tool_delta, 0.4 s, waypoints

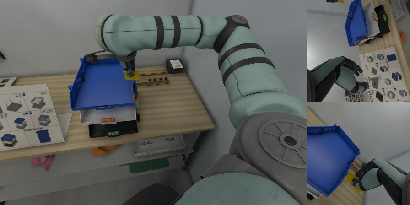R -80 296 417, 7 100 4, -3 -4 100, 0, tips 13 32 104, 18 46 105, 2 44 104. L -484 273 194, -68 71 21, -39 -10 -91, 28, tips 13 -19 105, 18 -59 106, 3 -59 105. Base. Head -34 46. Camera 669, 1 73 68, 100 -2 0

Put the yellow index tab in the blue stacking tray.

R600458554500502480501t499505498i500497499m501497498 L500500500500500500501t500500500i500500499 B500500500 E500500
